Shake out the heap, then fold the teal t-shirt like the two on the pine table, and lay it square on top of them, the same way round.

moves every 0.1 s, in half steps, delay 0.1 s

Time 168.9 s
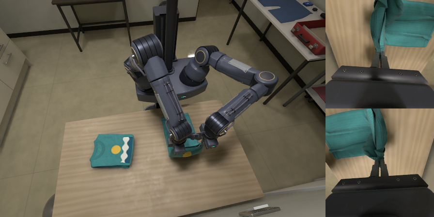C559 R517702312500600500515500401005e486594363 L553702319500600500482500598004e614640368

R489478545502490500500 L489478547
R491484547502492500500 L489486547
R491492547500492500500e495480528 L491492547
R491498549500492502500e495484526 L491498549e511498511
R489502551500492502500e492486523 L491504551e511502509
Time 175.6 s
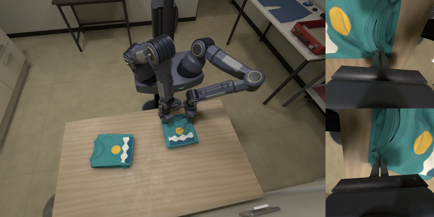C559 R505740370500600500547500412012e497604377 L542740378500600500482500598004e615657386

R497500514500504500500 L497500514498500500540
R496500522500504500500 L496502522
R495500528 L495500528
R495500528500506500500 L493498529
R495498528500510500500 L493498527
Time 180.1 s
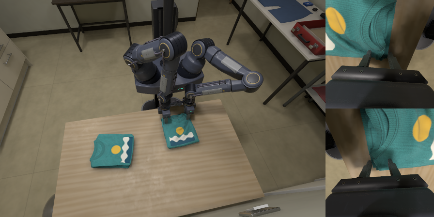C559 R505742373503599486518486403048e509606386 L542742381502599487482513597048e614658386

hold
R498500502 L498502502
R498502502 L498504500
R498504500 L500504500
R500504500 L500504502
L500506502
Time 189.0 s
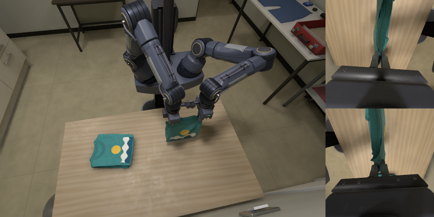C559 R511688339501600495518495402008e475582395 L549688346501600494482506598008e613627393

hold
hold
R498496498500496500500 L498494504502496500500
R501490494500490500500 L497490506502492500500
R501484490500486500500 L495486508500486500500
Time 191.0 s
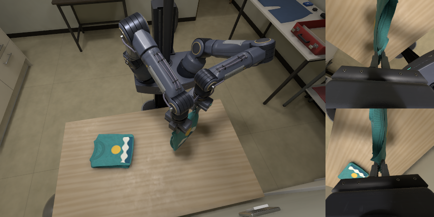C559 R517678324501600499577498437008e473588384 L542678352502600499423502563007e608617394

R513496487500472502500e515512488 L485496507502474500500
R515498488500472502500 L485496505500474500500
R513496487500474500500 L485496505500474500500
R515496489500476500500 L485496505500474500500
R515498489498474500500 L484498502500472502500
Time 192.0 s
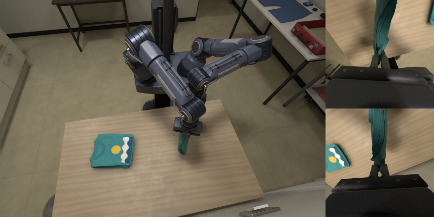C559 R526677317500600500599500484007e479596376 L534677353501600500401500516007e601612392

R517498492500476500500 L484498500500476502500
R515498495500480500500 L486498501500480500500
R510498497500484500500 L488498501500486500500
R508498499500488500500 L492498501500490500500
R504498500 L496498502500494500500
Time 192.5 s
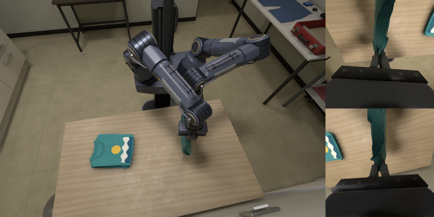C559 R530677315500600500600500501007e481599374 L530677353500600500400500500007e598611391

hold
hold
hold
B500499500
B500492500
B500481500
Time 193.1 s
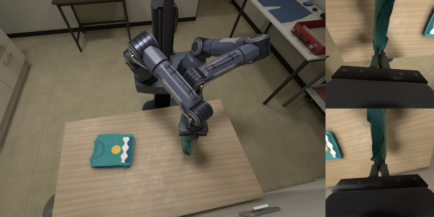C559 R530677315500600500600500501007e480599373 L530677352499600500400499499007e597611391

B500469500
B500459500
B500450499
B500443499
B500439500
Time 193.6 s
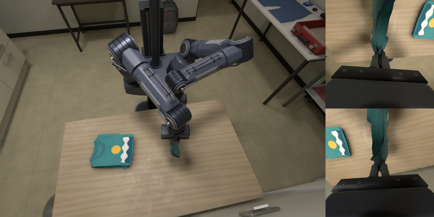C559 R509677311500600500600500501007e463599370 L509677348500600500400500499007e580611387

B500437500
B500435499
B500437499
B500442499
B500449500
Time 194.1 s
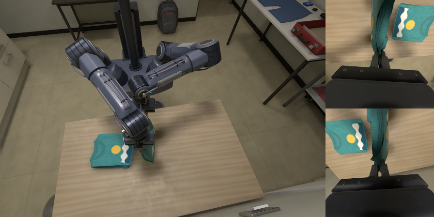C559 R471677303500600500600500501007e423599362 L471677341500600500400500500007e539611380

B500458500
B500466500
B500477500
B500489500
hold
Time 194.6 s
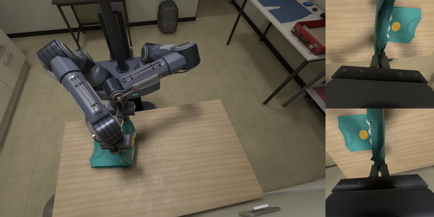C559 R455677300500600500600500501007e408599360 L455677338500600500400500500007e524611377

hold
hold
hold
hold
hold
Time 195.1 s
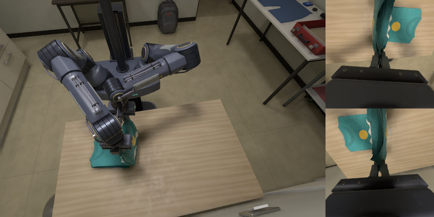C559 R456677301500600500600500501007e407599359 L456677338500600500400500500007e524611377

hold
hold
hold
hold
hold
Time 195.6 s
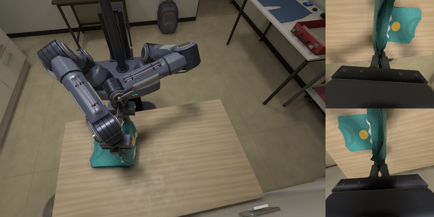C559 R456677301500600500600500501007e407599359 L456677338500600500400500500007e524611377

hold
R498504502 L498504502
R496510504 L496510504
R494516503 L494516503
R492522503 L492522503
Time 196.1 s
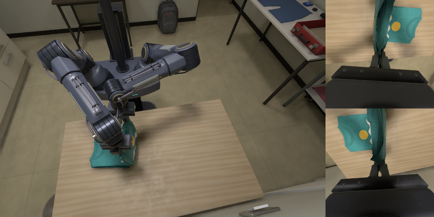C559 R455679301500600500600500501007e407599359 L455680338500600500400500500007e523611376

R490528503 L487528505
R486530503 L485530505
R484530502 L486530503
R484530502 L484530502
R483530504500500498500 L482530502498498498500e486518481
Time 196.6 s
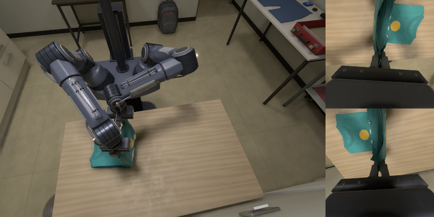C559 R452687301500600500600500501007e406600358 L452687339500600500400500500007e521614373

R482528502500500496500 L483528504498498496500e482520478
R480526502499500494500 L482526502501500494500e476514480
R478524502499498494500 L478524502501500494500e470512479
R474518501499498494500 L474520501501500494500
R472516501501500494500 L472516503499500494500
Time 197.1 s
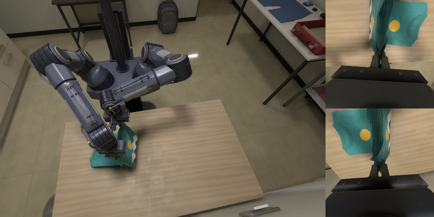C559 R447695301504600500600496501007e402600356 L447695339504600500400504499007e516617368

R470514503501500494500 L470514503499498494500
R470514503499500494500 L468514501501498494500
R470514501499500494500 L470514503501500494500
R470516501501498494500 L472516503499500494500
R472518501501498494500 L472518501499500494500
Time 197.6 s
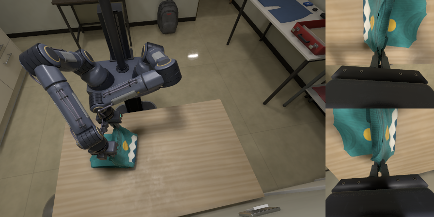C559 R438700301510599500599490501007e393600355 L438700339511599500401511500007e503620362

R474518501499500494500 L472520501
R476518502499500494500 L474520503500500496500e467522485
R476520504501500494500 L478520502501498494500
R474524501501500494500 L476522502501498494500
R476524502501498494500 L476524502499500494500
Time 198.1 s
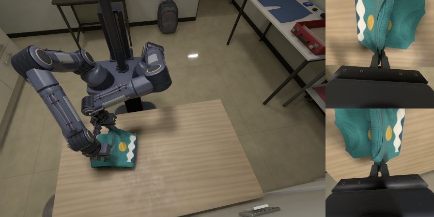C559 R430706301516599500599484500007e386601354 L430706339516599501401516499007e493625358

R478522502499498494500 L478524504499500494500
R478522502499500494500 L478524504501500494500
R478524502 L478524502500500496500
R478526502500500496500 L478524502498500496500
R480524502500500496500 L480524502498500496500
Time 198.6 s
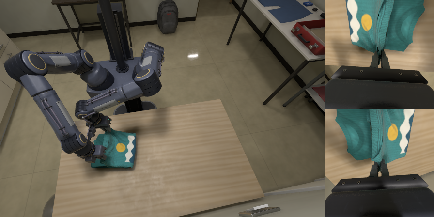C559 R425713301520598500598480501007e381604352 L424713339520598500402520500007e485628357

R480524502498500496500 L480524502500500496500
R482526502498500496500e469522487 L480526502500498496500e471528493
R480528502501500494500e463528486 L482528502500498496500
R482524502e467526489 L484524502500500496500
R488518503498498496500e475520491 L488520503498500496500
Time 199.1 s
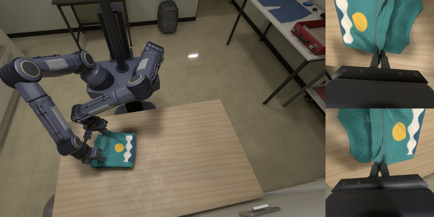C559 R419720301524597501597476500007e374609349 L419720339524597501403524499007e476634355

R492514501e483516492 L492514503
R494510501 L494510503
R498504502 L498504502
hold
hold
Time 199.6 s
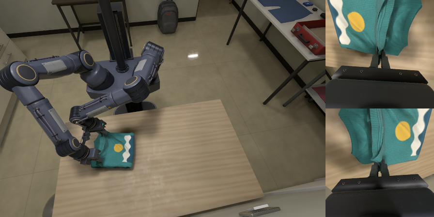C559 R417723301526597500597474501007e370612348 L416723339525597500403525499007e472637355

L502498502500500498500
hold
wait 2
R504498502
hold
R502498502
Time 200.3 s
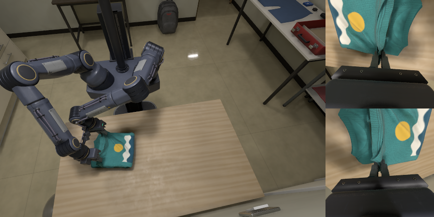C559 R417723301526597500597474501007e370612348 L416723339526597500403526499007e472637355

hold
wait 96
R498498502500500498500 L498500504
R494500501e484510498 L494502503
R492502501e480512498 L492504503
R488504503e480512498 L490504503
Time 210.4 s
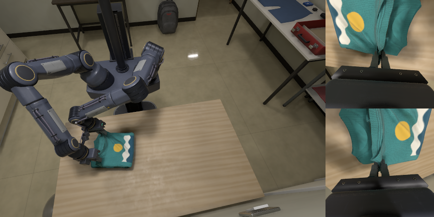C559 R416724301526596500596474501007e368613348 L415724339526597500403526499007e471637355

R488506503500500498500 L488506503500500498500
R486510503 L488508503
R488510501498500498500 L490510503500500498500
R492512501498500496500e480518496 L492512503498500498500
R494514501e477524494 L494514503498500496500
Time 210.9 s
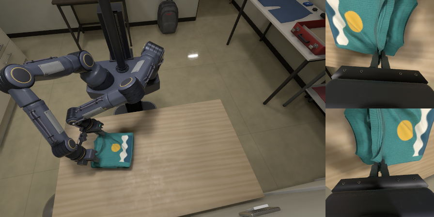C559 R412726301528596500596472500007e364615348 L412726339528596500404528500007e467640356

R494516501500500496500e477526494 L494516501500500496500
R498516502501500494500e479526494 L496518502500500496500
R500516500498500496500e480526494 L498518502500500496500
R500516502498500498500e484524494 L500516504
R500514502500500498500e486522495 L502516504500500498500
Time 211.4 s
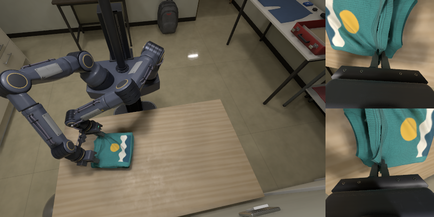C559 R411731301532595500595468500008e357622346 L410731339531595500405531500008e461644356

R500512502500500498500 L502514502
R500514502 L504512502500500498500
hold
L504510502
hold
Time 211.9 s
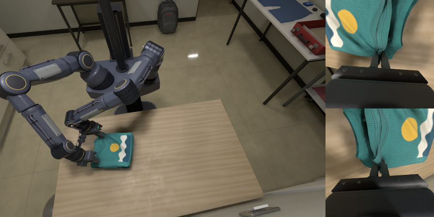C559 R411732301533594500594467500008e355624346 L410732339533594500406533500008e460645356

hold
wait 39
R500510502500500504506 L504508504500500504506
R498506502499500506500 L502506504501498506500
R498502502499500508500 L500502504501498506500
R496500502499500510516 L500496502501498508510
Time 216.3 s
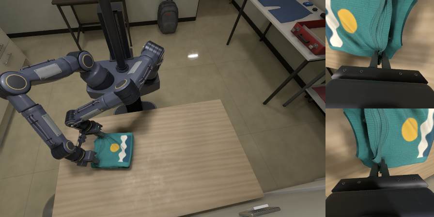C559 R410732301531595500595469500008e357623346 L410733339531595500405531499014e461644356

R494500503499500512500 L498496502501500512500
R498500504499500512500 L498496502501500512500
R498498502499500514500 L496496504499500512500
R494498501501500514512 L494498503499500512512
R492498501501500512500 L494500501501500514500
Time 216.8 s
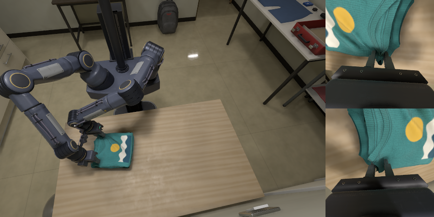C559 R409732301522598500598478500024e362620346 L409732339522597500403522499024e466643355

R492498503499500512514 L492500501501500514514
R490498503499500512500 L492498501499500512500
R490498501501500512500 L490498503499500512500
R490498501501500512500 L490500501499500510500e519512496
R492498503499500510500 L490500501499500510500e513514495
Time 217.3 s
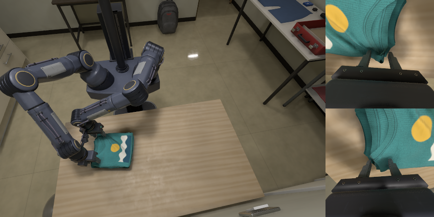C559 R406731301510600500600490500050e369617345 L406732339510600500400510499050e471643354

R492500503499500508500 L494500503501500508500e506502499
L496498502e504498500
R498500502500500502500 L498498502500500502500e504506498
R500498502500500502500 Le502506498
hold
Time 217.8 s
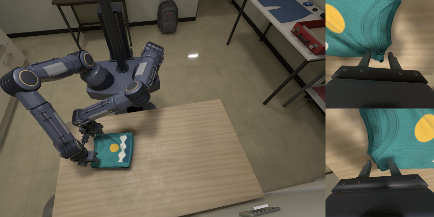C559 R404731301505600500600495500050e370616345 L404732339505600500400505500050e473644354

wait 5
L504500502
hold
L502498502
hold
R500498502 L500498502
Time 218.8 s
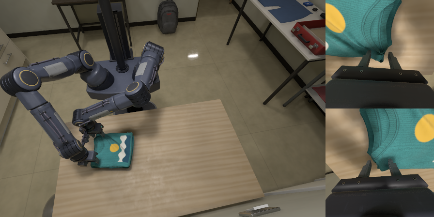C559 R405731301505600500600495500050e370616345 L405732339505600500400505500050e473644354

R496498502 L496500504500500502500
R492500503500500502500 L492500503
R490500503 L490500503500500504500
R486498503500500504500 L486498503
R482498502 L484498502500500504500
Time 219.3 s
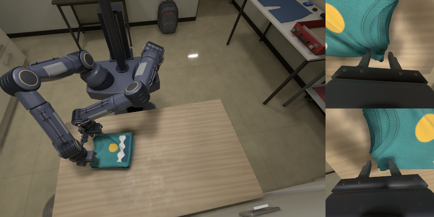C559 R402732301504600500600496500050e370616345 L403732339503600500400503499050e472644354

R484498502500500504500 L484500502500500504500
R484498500500500504500 L484500500500500504500
R488498501500500504500 L488500501500500504500
R490498501 L492500503
L496500504
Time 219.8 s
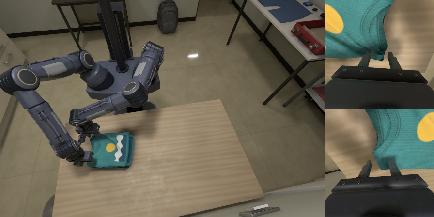C559 R398731301500600500600500500050e369615346 L398732339500600500400500499050e470645354

R498500502
hold
hold
R502498502
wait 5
R502498502
R504498502 L504498502
R508498503 L508498501
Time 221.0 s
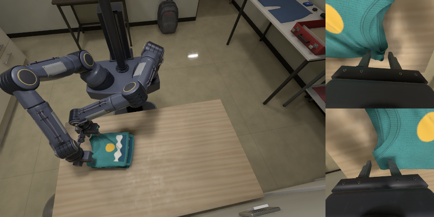C559 R398731301500600500600500500050e369615346 L398732339500600500400500500050e469645354

R510500503 L510500501
R512500501 L512500503
R512498501 L512500503
R514498503 L512500501
R514498503 L514498501
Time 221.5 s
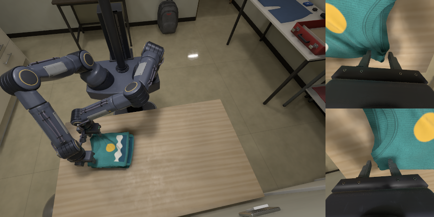C559 R400731301500600500600500500050e370615346 L400732339500600500400500500050e471644354

R514498501 L514498501
R512498501 L512498501
R512500503 L512498501
R510500503 L510498503
R508498503 L508500503
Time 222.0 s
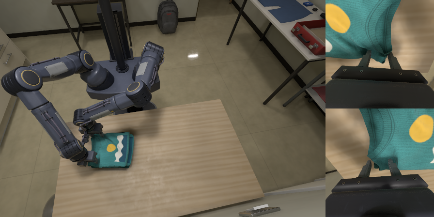C559 R403732301500600500600500500050e372616345 L403732339500600500400500499050e475643353

R506498503 L506500503
hold
hold
hold
hold
R502490502 L502490500
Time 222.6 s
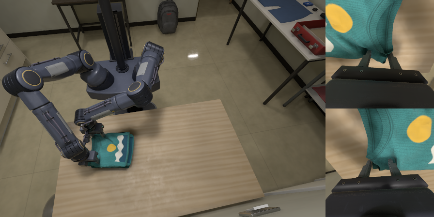C559 R404732301500600500600500500050e373615345 L404732339500600500400500499050e475643353

R502480502 L502480500e510500499
R504470500 L504470502e510490501
R506460501500498502500 L506460501e512480503
R512450501 L510450501
R518446502 L516446502
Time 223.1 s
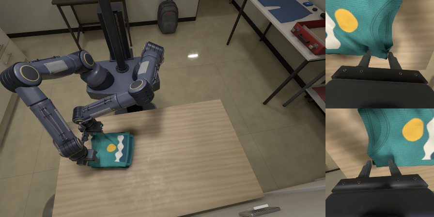C559 R405723301500600500600500501050e373611348 L405723339500600500400500499050e478639354

R524448502 L524448502
R532452503 L532452503
R536460502 L538460502
R538468502 L538470502e542486504
R540474502 L540476502
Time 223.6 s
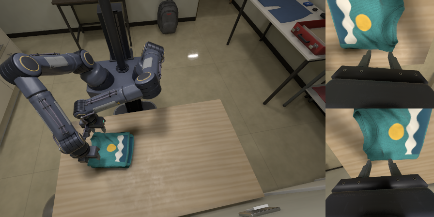C559 R413712301499600500600501501050e375606351 L413712339500600500400500499050e485631356

R544478502 L544478502
R550480503 L550478503
R552482503 L552482503
R556484502 L556484504e553490511
R558486504 L556486502
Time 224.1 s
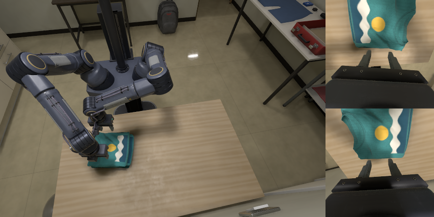C559 R425706301499600500600501501050e381605351 L425706339500600500400500499050e497627358

R556490504 L556490502
R550494503 L550494503
R538496502 L538498504
R528496501 L526498503
L514498501
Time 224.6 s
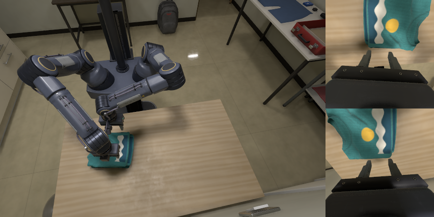C559 R439705301499600500600501501050e391607349 L439705339500600500400500499050e510623362

R504498502
hold
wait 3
R498500502
R496500502
hold
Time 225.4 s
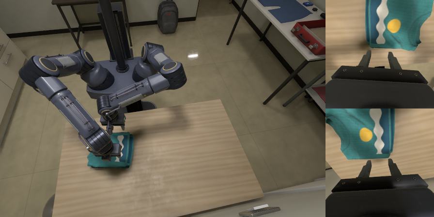C559 R440705301499600500600501501050e391607349 L439705339500600500400500499050e510623363

hold
hold
R502504502 L500504502
R502510502 L500512502e502512496
R500518504 L500520502e503518494
R500524504 L498526500e501520492
